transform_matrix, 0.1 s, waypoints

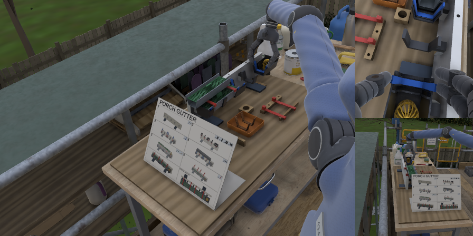R 161 -1201 168, 29 35 -89, 84 -53 6, 76, tips 0 -50 177, 15 47 178, -15 50 178. Base. Camera 348 389 1050, 15 -78 -61, -99 -9 -13
matrix: 0.450 0.845 0.289 0.161 0.770 -0.531 0.354 -1.201 0.453 0.063 -0.889 0.168; gripper: 0.076; thumb: 0.000 -0.050 0.177; index: 0.015 0.047 0.178; middle: -0.015 0.050 0.178
base: 0.000 0.000 0.000

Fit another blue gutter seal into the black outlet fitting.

matrix: 0.457 0.839 0.294 0.161 0.767 -0.540 0.348 -1.201 0.451 0.066 -0.890 0.162; gripper: 0.073; thumb: 0.000 -0.049 0.177; index: 0.015 0.046 0.178; middle: -0.015 0.047 0.178
base: 0.000 0.000 -0.001
